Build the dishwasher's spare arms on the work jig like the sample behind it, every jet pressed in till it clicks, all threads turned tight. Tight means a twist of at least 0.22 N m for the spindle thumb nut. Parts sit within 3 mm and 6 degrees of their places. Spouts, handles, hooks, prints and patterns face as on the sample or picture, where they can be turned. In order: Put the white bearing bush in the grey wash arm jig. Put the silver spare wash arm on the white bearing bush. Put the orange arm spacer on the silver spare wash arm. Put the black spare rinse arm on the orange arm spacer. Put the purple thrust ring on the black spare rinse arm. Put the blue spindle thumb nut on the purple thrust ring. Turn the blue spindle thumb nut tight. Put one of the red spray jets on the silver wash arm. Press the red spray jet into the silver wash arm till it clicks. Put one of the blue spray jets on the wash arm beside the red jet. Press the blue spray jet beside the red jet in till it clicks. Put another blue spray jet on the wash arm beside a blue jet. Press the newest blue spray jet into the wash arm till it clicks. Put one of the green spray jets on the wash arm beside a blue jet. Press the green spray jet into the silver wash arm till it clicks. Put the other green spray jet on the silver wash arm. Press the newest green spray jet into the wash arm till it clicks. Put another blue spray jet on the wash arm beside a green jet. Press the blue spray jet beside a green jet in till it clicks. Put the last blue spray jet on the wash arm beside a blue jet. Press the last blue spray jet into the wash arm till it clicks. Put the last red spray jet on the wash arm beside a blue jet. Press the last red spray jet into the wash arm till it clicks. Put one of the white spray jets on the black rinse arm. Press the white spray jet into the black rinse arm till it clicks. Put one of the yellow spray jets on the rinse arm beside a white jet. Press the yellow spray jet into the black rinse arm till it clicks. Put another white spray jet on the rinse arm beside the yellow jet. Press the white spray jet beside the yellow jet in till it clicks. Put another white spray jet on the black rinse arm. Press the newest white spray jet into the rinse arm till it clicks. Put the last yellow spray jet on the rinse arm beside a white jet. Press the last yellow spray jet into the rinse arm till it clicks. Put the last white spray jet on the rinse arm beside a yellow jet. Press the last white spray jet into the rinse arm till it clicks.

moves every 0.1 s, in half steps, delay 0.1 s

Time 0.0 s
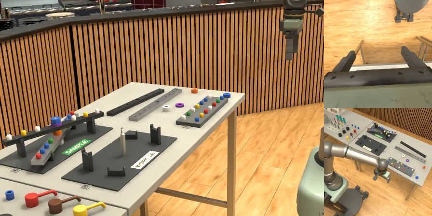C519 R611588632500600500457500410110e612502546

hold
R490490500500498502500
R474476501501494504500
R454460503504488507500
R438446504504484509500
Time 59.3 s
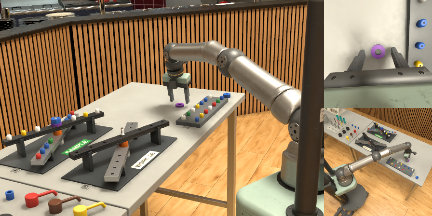C519 R513650700511597522590500455062e556588612

R500514500
R500510500
hold
hold
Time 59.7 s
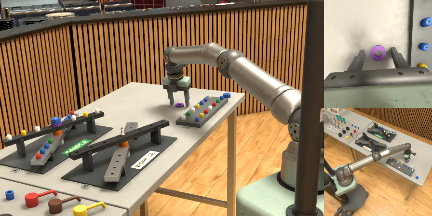C519 R513653700511597522590500455062e556588612

R500500500500500500460
R500502500500500500460
R500502500500500500460
R500500500500500500490
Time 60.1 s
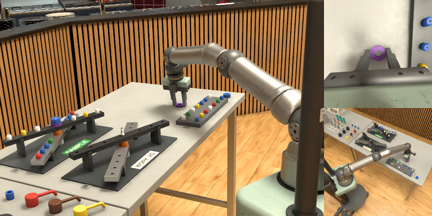C519 R513653700511597522590500455036e556588612

R500502500500500500490
R500500500500500500490
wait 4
R500486500
R497472496
R490466480
R483468456
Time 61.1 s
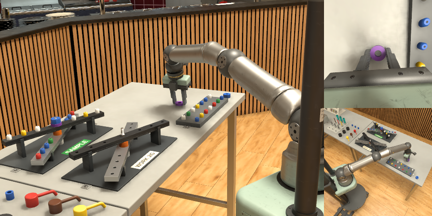C519 R512648699510597522590500455036e556584611

R474470432
R466474413
R461478406
R461478404e502436457
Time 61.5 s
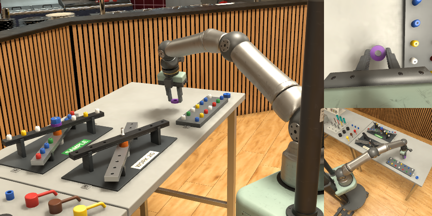C519 R505642681511597522590501455036e557565601

R463478405
R463476405
R461478404
R463478405
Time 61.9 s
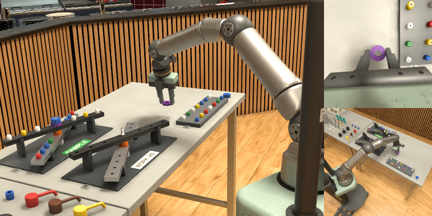C519 R498638662510597522590501455036e556553591

R463478405
R461478406
R461478406
R463478405
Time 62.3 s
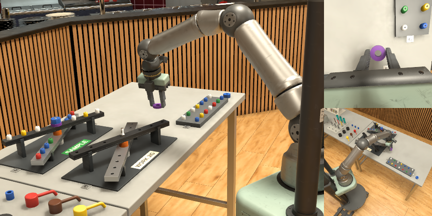C519 R488632638511597522589501455036e554546580

R463478405
R461478406
R461478406
R463478405
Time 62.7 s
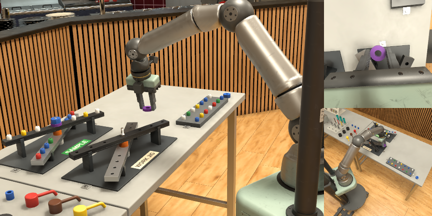C519 R479627617511597522590500455036e552541571

R463478405
R461478406
R461478406
R463480407
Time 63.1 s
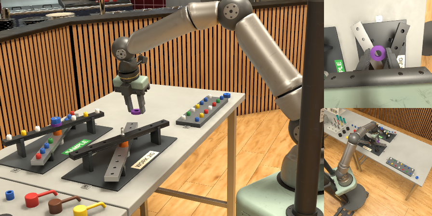C519 R472623599511597522590500455036e549539562

R464486409
R466496419
R477516445
R491532475
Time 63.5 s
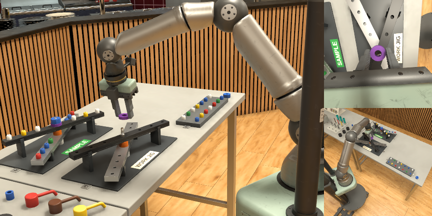C519 R464621580511597522590500455036e544540557

R496526493
hold
hold
hold
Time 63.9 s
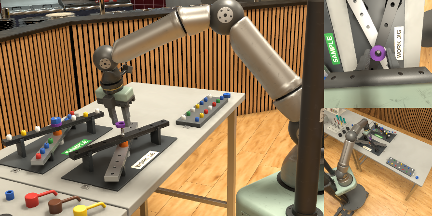C519 R463625578511597522589500455036e543541557

R502512502
R502524502
R502528502
R502528500
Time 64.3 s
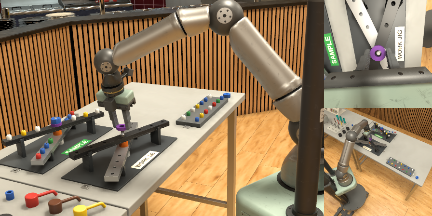C519 R464630578511597522590500455036e542541557

R500528500
R500524500
R500514500
hold
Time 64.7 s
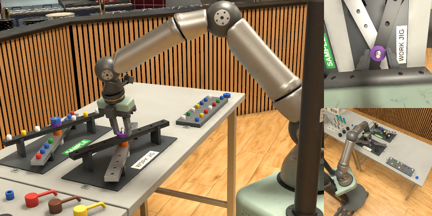C519 R464634578510597522590500455036e541543558

hold
R500502500500500500514
hold
hold
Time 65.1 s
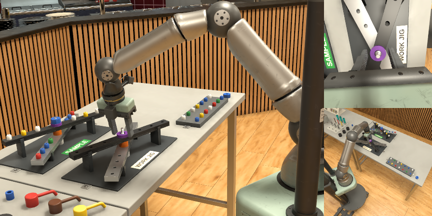C519 R464634578511597522590500455050e541543558

hold
R500492500
R500478500
R508466509
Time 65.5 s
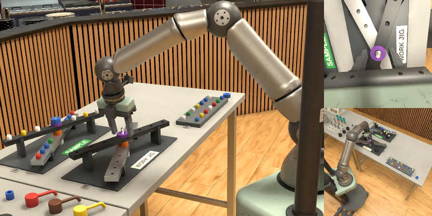C519 R464632578511597522590500455050e541542558

R517462525
R534472548500498498508
R551492571
R560506586502498500500
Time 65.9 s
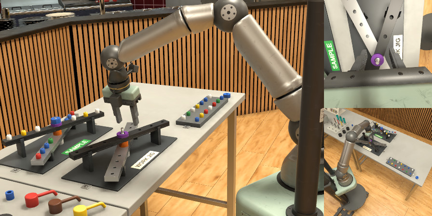C519 R471627588511597522590500456058e548538560

R563508590502498500500
R562510588502498500500
R563510590502498500500
R562508588502498498500
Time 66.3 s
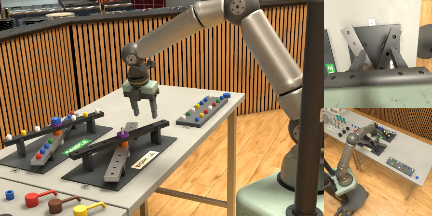C519 R485629608511597524591500458058e556536565

R563508590502498498500
R563510590502498500500
R563510590502498500500
R563508590502498500500
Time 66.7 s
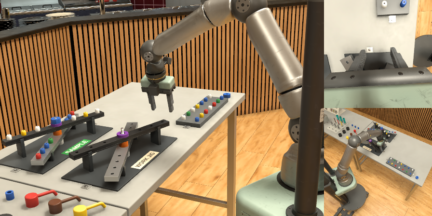C519 R501631631511596525591500460058e562536571

R562508588502498500500
R562510588504498499500
R563510590504496499500
R563508590
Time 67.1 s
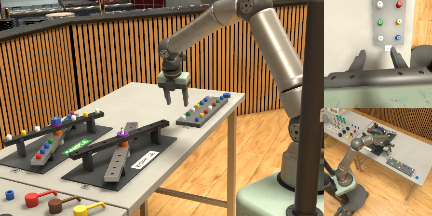C519 R515633651511596527592500462058e568537578

R563508590502498500500
R562510588
R562510588502498500500
R563510590
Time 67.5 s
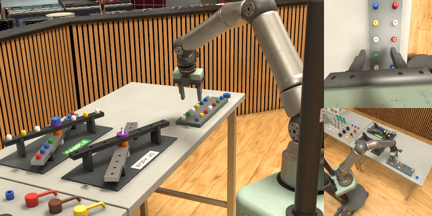C519 R527635668511595528593500463058e573542587

R563508590502498500500
R562508588504496499500
R562508588
R563510590502498500500
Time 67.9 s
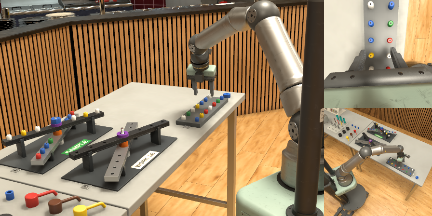C519 R542637688511595529594500465058e578549597

R563510590502498500500
R562510588504498499500
R562510588
R560508588502498498500
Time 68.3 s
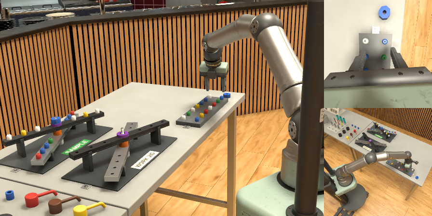C519 R558639710511594531594500466058e583562608

R561508590502496500500
R551514573
R536524550502500500500
R518520527
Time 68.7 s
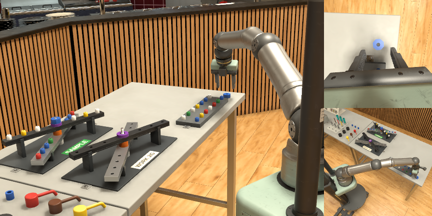C519 R567643724511594531595500467058e585580618

R506510511
R502500502502500500500
hold
hold
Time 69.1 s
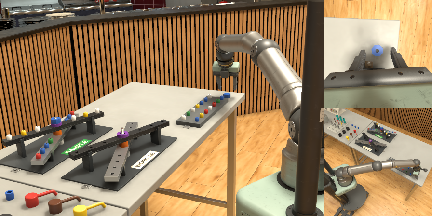C519 R568644724511594532595500468058e585581619

R496516503
R497530505
R497534507
R499528504
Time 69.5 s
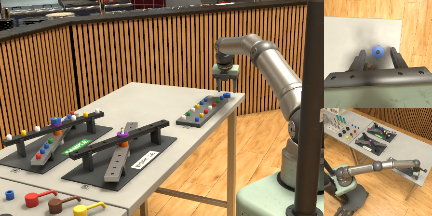C519 R567649726511594532595500467058e585584620

R498522500
R500514500
R500508500
hold
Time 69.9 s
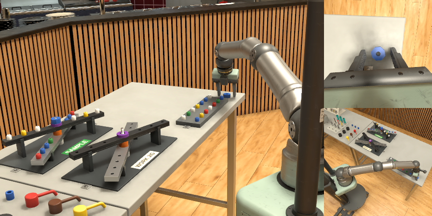C519 R567652726511594532595500468058e585586620

hold
R500500500500500500460
R500502500500500500460
R500502500500500500460
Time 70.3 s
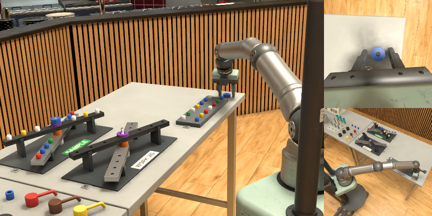C519 R567652726511594532595500468031e585586620

R500502500500500500490
R500502500500500500490
R500502500500500500490
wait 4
R500486500
R500470498
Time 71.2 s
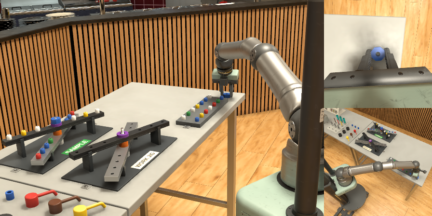C519 R567651725511594532595500468030e585585620

R492452491500498500500
R484444479500496500500
R466454450500492500500
R448470425500488500500
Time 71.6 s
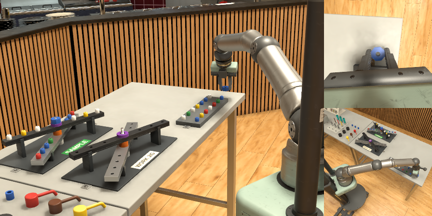C519 R562640717509594533596500472030e585573615

R440480414500488500500
R440486414500488500500
R440488414498486500500
R440488414498486500500
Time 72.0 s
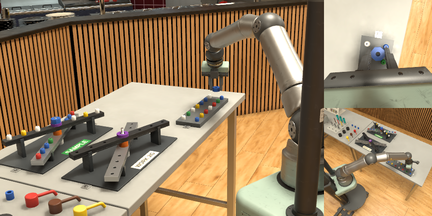C519 R548637698506594534598500482030e583555603

R438486412498488500500
R438486412500488498500
R440488414500486498500
R440488414498486500500
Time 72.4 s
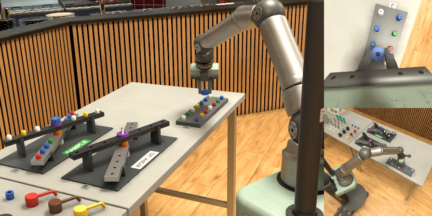C519 R536635681504594535600500491030e580544592

R440486414498488500500
R438486414500488500500
R438486414500488500500
R440486414498486500500
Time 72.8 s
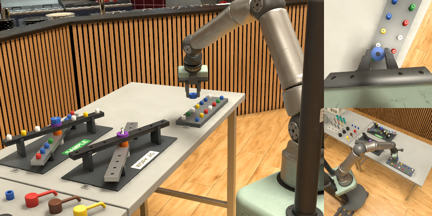C519 R522631662500594535600500500030e577537581

R440486414498486500500
R440486414500488500500
R440488414500488500500
R438488414500486500500
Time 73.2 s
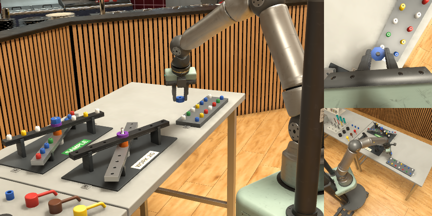C519 R509628643496594535599500511030e574532572

R438486414500486500500
R440486412498488500500
R440486412498488500500
R440486414500486500500
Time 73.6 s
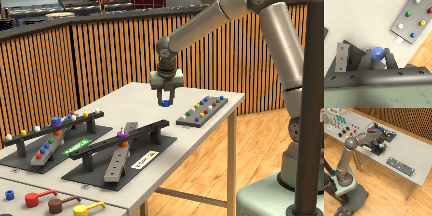C519 R493625621492594534598500522030e571530565

R440488414500486500500
R438488414500488500500
R438486414500488500500
R440486412498486500500
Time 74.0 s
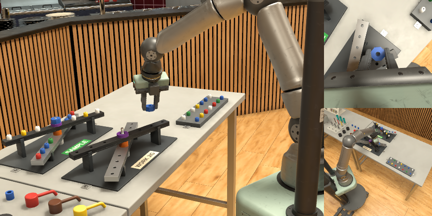C519 R480622601489594533595500532030e566529560

R440488414498486500500
R440490414500486500500
R443494418500488500500
R448504425500490500500
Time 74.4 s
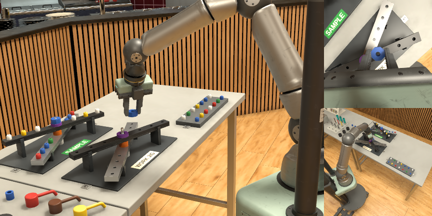C519 R468620585486594531592500540030e560531557

R464522452500492500500
R483534477
R497524495
hold
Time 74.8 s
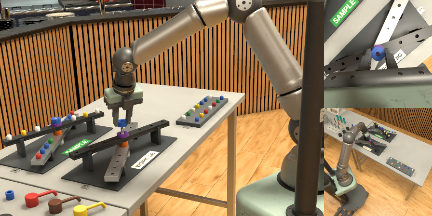C519 R463625578485594531590500543030e554534557

R500500500
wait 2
R500502500
R500506500
R500508500
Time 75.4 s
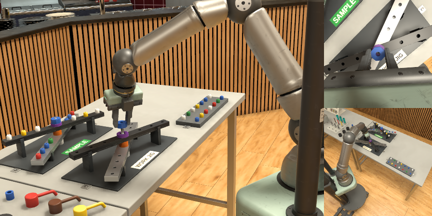C519 R463626578485594531590500543030e554534557

R500508500
R500510500
R500512500
hold
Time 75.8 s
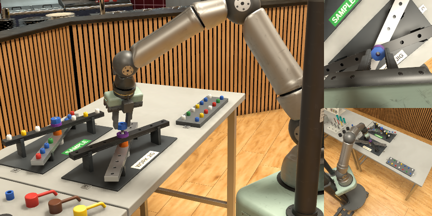C519 R463628578486594531590500543030e553534558

hold
R500500500
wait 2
R500506500
R500510500
